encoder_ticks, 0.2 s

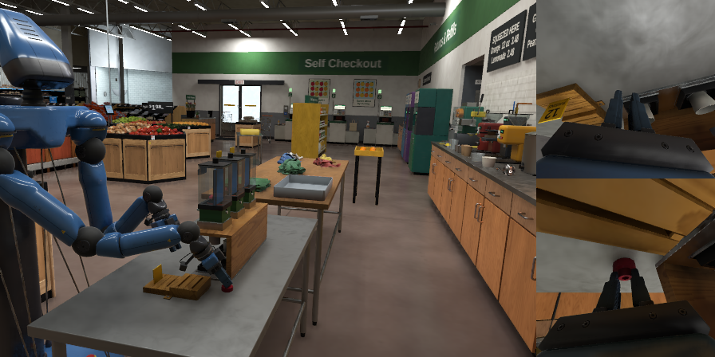R joints -22 41 61 6 -67 -10, 734 67 36, 49 29 -82, -52 86 0, 22. L joints -4 2 135 -1 -111 -22, 469 192 81, 43 -2 -90, 40 90 17, 16. Torso joints 493. Base. Camera 1215 -1154 634, -27 95 -18, 96 27 3
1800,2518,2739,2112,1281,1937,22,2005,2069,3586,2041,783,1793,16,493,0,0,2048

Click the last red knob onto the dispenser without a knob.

1799,2521,2768,2110,1249,1941,0,2035,2072,3595,2097,781,1800,56,493,0,0,2048
